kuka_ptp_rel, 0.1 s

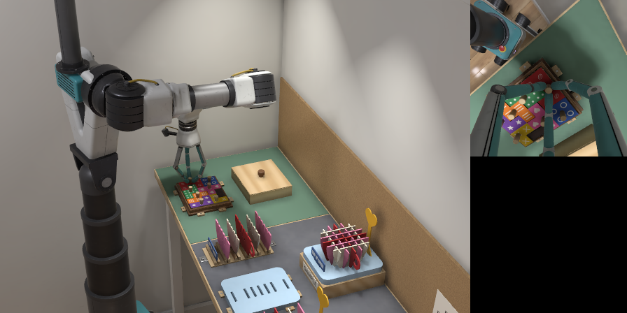R joints 86 12 -117 99 -100 63 -94, 365 58 39, 0 0 -100, 100 9 0, 10, tips 0 -12 199, 10 6 199, -10 6 200. Torso joints 472. Base. Camera -688 -1647 1375, 50 69 -53, 81 -59 0

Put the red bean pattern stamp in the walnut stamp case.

GRIP(13.2)
SET_thumb({thumb_x 0.0, thumb_y -1.7, thumb_z 0.2})
SET_index({index_x 0.7, index_y 0.9, index_z 0.3})
SET_middle({middle_x -1.8, middle_y 1.6, middle_z -0.6})
